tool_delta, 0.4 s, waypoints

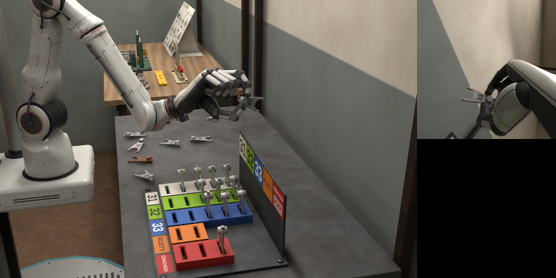R 96 406 1239, 87 21 -45, 33 -92 21, 8, tips 25 44 154, 26 83 156, 9 64 89, -14 61 80, -31 59 72. Base. Camera 665, -1 38 92, 100 2 0

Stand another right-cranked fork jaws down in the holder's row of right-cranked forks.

R438454487482515452492t501510496i501491496m500500500r500500500l501499501 B500500500
